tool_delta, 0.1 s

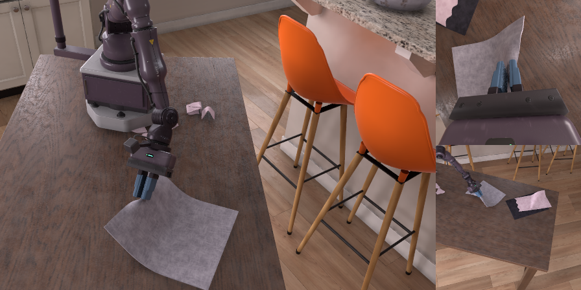R -125 747 738, -22 70 -68, -95 0 32, 9. Camera 1787, 4 63 78, 100 -6 0

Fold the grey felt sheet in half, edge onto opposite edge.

R514459487
